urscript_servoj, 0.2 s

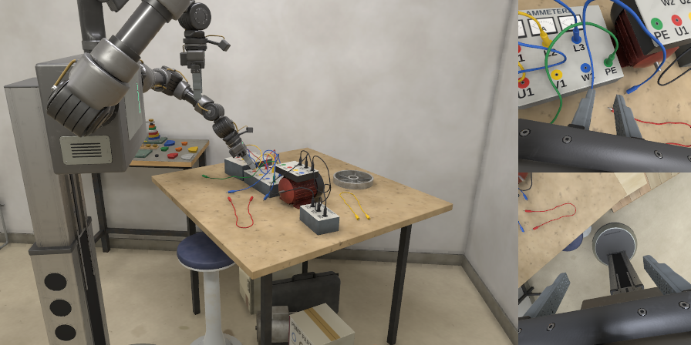R joints 139 -4 -87 109 -69 45 -147, 312 55 524, 0 0 -100, 0 -100 0, 110. L joints 60 78 -94 101 -22 -14 -81, 510 512 133, 57 -12 -81, -8 -99 10, 28. Torso joints 847. Base. Camera 367 -1183 709, 10 94 -34, 99 -10 0
servoj([2.4173, -0.0748, -1.5121, 1.8965, -1.2041, 0.7778, -2.5639]) # right
rq_move(0) # right
servoj([1.0552, 1.3670, -1.6380, 1.7606, -0.3778, -0.2374, -1.4193]) # left
rq_move(189) # left
set_torso([0.847])
set_base([0.000, 0.000, 0.0000])

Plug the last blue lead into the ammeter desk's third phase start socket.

servoj([2.4168, -0.0746, -1.5131, 1.8958, -1.2040, 0.7775, -2.5652]) # right
servoj([1.1329, 1.3412, -1.6140, 1.7342, -0.6618, -0.1926, -1.2938]) # left
set_base([0.000, 0.000, 0.0002])
